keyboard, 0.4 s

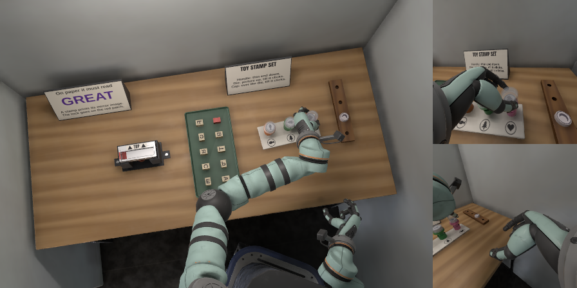R 303 1269 107, -29 71 64, 91 0 41, 32, tips 13 9 104, 12 70 106, 6 37 62. L 255 1322 376, 45 79 41, 65 2 -76, 19, tips 13 -16 105, 13 -58 105, 5 -37 53. Base. Camera 2205, -2 98 22, 100 2 0

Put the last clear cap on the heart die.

L> a1 f6 w1 x15
